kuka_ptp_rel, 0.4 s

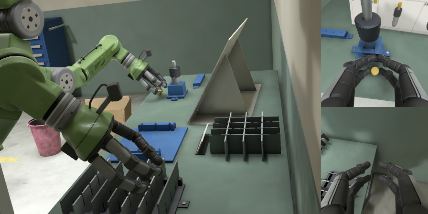R joints 23 -20 84 63 59 -107 96, 599 -303 167, 69 16 -71, 23 -97 0, 17, tips 18 -16 146, 18 17 146, -18 17 146, -18 -17 146. L joints 73 -22 79 49 74 -104 60, 376 596 42, 71 7 -71, 9 -100 0, 0, tips 18 13 146, 18 -3 144, -18 -14 146, -18 18 146. Torso joints 643. Base. Camera 798 -843 469, -27 91 -32, 96 25 -12

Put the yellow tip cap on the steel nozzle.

R: GRIP(17.4)
L: PTP_REL {A1 -2.13, A2 -3.88, A3 9.58, A4 3.73, A5 -4.57, A6 -1.06, A7 14.61}
L: SET_thumb({thumb_x -0.1, thumb_y -5.5, thumb_z -1.7})
L: SET_index({index_x 0.0, index_y 7.6, index_z -3.6})
L: SET_middle({middle_x 0.0, middle_y 7.5, middle_z -3.1})
L: SET_ring({ring_x 0.0, ring_y -7.5, ring_z -2.7})
